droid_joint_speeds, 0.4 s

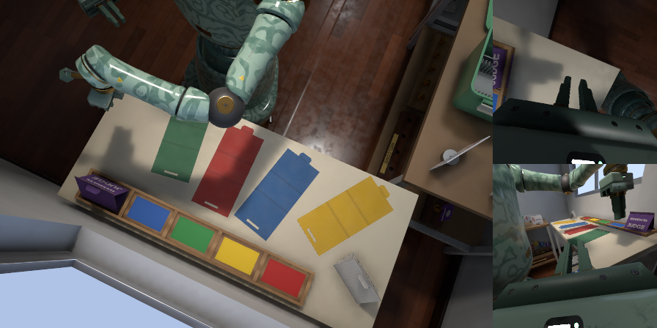R joints -24 29 21 132 146 -83 117, 306 -193 131, 26 97 0, 96 -26 10, 12. L joints 92 10 -77 90 111 -105 38, 514 -52 138, 8 -23 -97, -95 -30 -1, 16. Torso joints 227. Base. Camera 646 479 1062, -19 -12 -97, -55 83 0

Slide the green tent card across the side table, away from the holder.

[-0.01, 0.00, 0.01, -0.01, 0.02, -0.01, -0.01, 0.89, 0.01, -0.01, -0.01, 0.00, 0.00, 0.00, 0.01, 0.85, 0.000, -0.016, 0.148, 0.176]
